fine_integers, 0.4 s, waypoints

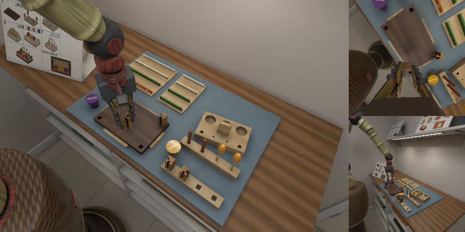R 437 93 152, 1 -2 -100, 100 -9 1, 23. Base. Camera 358 -326 695, 32 52 -79, 87 -49 3
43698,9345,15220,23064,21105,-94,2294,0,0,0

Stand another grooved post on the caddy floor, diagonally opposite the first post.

38635,20340,12750,18873,25149,-65,1202,20,0,1
